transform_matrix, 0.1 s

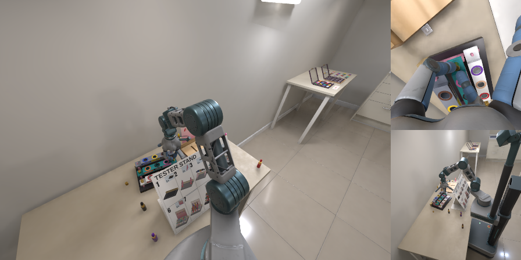R 580 4 100, 0 0 -100, -42 91 0, 7, tips 0 -13 158, 123 0 138, 0 13 158, -124 0 138. Base. Camera 17 126 759, 70 -33 -63, -43 -90 0
matrix: -0.909 -0.417 -0.002 0.580 -0.417 0.909 0.001 0.004 0.001 0.002 -1.000 0.100; gripper: 0.007; thumb: 0.000 -0.013 0.158; index: 0.123 0.000 0.138; middle: 0.000 0.013 0.158; ring: -0.124 0.000 0.138
base: 0.000 0.000 0.000

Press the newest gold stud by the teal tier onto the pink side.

gripper: 0.000; thumb: 0.000 -0.007 0.158; index: 0.124 0.000 0.138; middle: 0.000 0.007 0.158
